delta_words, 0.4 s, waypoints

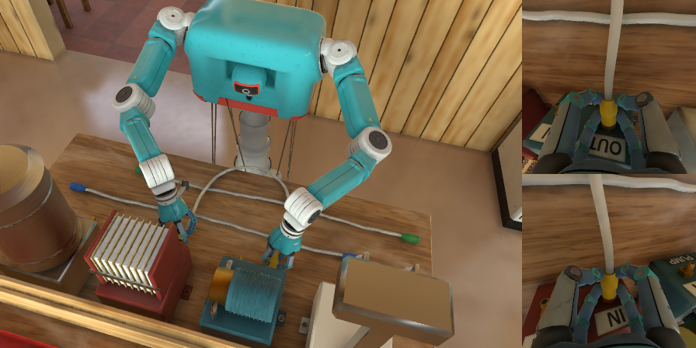R -175 940 522, 22 92 -31, 44 -38 -81, 25, tips 0 -16 121, 18 0 122, 0 22 123, -21 0 123. L 81 941 455, -24 95 -17, 83 30 48, 25, tips 0 16 121, 18 0 122, 0 -22 123, -21 0 122. Base. Camera 1011, 4 78 62, 100 -5 0

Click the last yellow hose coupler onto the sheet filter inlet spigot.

R right 0 tipaway 0 open 17t500488503i512500502m500505500r493500501 L right 0 tipaway 0 open 16t500511502i510500501m500495500r494500501
